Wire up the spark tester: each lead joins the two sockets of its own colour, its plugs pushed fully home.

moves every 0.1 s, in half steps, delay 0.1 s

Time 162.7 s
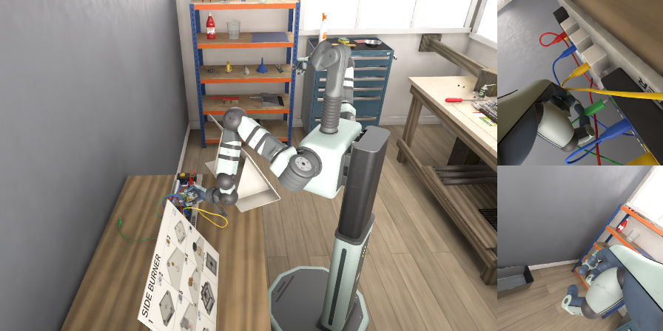C533 R569664729459591497446479582011t515523591i515556592m505537562r491533555e609625644 L433722529408531476528509405000t514470590i516455591m505462553r491463547e488641544

hold
L500502497
hold
Lt501493497i501506497
Lt502492496i502507496
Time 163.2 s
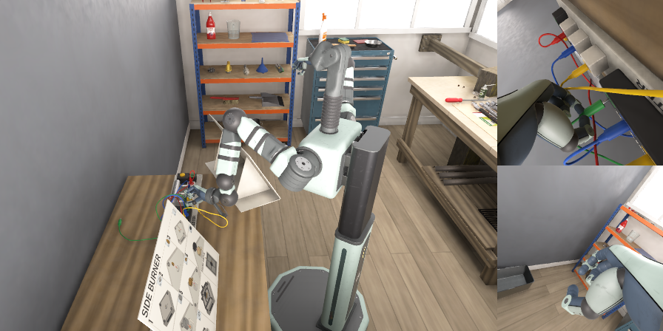C533 R569664730459591497446479582011t515523591i515556592m505537562r491533555e609625644 L433723529408531476528509404000t514470590i516455591m505462553r491463547e487642544

L502500497499500494500t502491495i502509495
L502502497495500482500t502490494i501510494
L502510494493500478500t501488494i500511493
L502522494496500485500t501492496i501508496
L499530494t502491495i502509495
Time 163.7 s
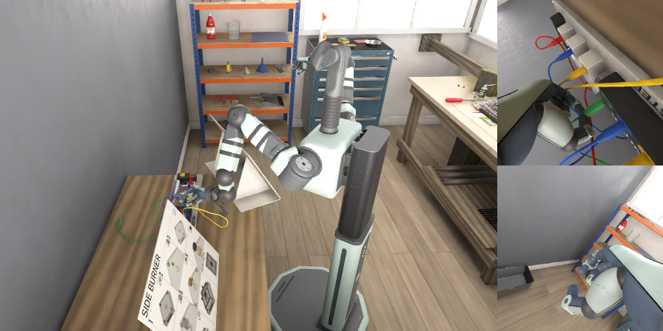C533 R569664730459591497446479582011t515523591i515556592m505537562r491533555e609625644 L433724529412540475529503404000t514469590i516455591m505462553r491463547e491640547

L497532493499500494500t502490495i502510494
L499530492t502488494i502511494
Lt502487493i502512493
L500524493
L502508494500498497500
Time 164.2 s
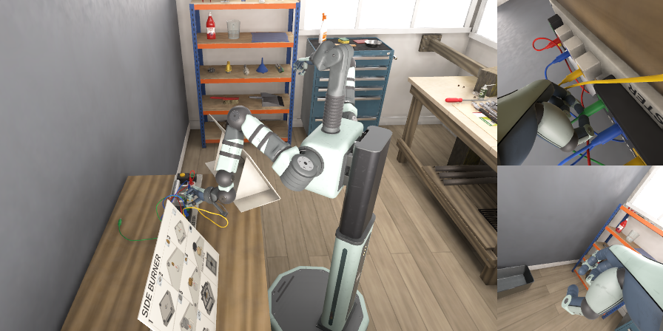C533 R570664730459591497447479582011t515523591i515556592m505537562r491533555e608625644 L433725529412540475529503404000t514469590i516455591m505462553r491463547e490641546

L503500495500500500500i502512493
L503500495500500503500
L503500495
hold
hold
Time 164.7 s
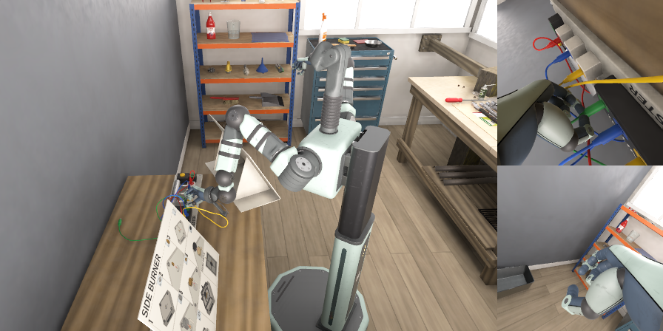C533 R568664730459591497446479582011t515523591i515556592m505537562r491533555e609625644 L433725529412540474529503404000t514469590i516455591m505462553r491463547e490640545

L503498495509494491500t502488494i502511493m500500501r500501501
L505494496519486484500t501495497i500503497m500501504r500502503
L509484497526482479500t501504499i499493499m500501507r500503506
L513472499530482477500t501507500i499489500m500501507r500501505e470414330
L510452500533480474500t500508501i498489501r500501505e495416318
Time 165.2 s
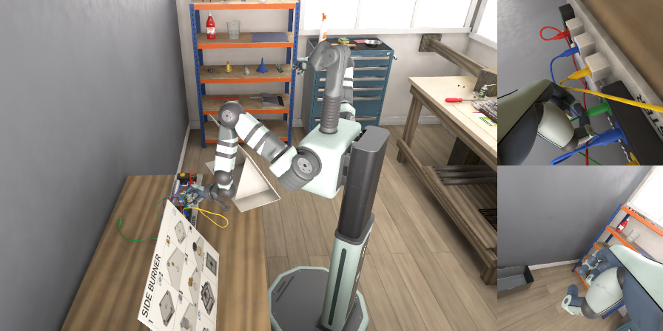C533 R568664729459591497446479582011t515523591i515556592m505537562r491533555e609625644 L435724529421554472540512409000t515470590i516452590m506463558r491466551e485630531

L495434497535478471500t500505501i499494501m500501503r500500504e531424358
L472424488535476471500m500500502e555432404
L449418482535474471500e560446425
L429426480533474470500i500501500e543468438
L414438479533476470500
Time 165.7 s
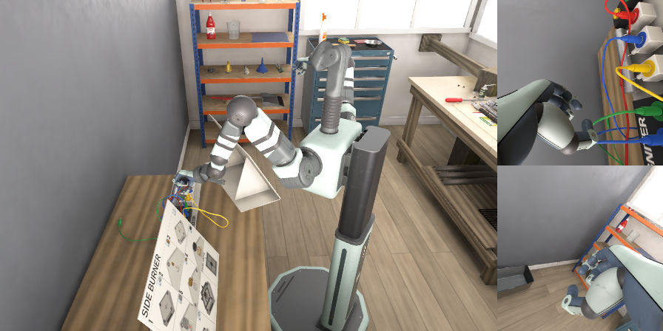C533 R569664730459591497446479582011t515523591i515556592m505537562r491533555e609625644 L428706527444580479564526428011t515477591i514444592m506463562r491466556e493611496

L403458481535476471500
L398476482535474471500
L396494481534470475500
L399512481534466482500
L406532478532464486500
